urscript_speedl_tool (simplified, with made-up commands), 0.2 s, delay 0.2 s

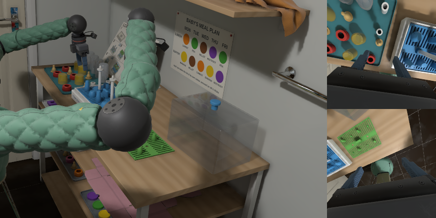R -43 485 1225, 0 100 0, 31 0 -95, 110. L -335 657 1822, 12 99 6, 51 -1 -86, 68. Camera 798, 4 42 90, 99 -10 0

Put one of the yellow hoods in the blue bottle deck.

right: speedl(in_tool([0.002, -0.002, 0.001, 0.00, 0.00, 0.00]), a=5)
right: rq_move(0)
left: speedl(in_tool([0.019, -0.174, 0.120, 0.00, 0.14, 0.01]), a=5)
left: rq_move(96)
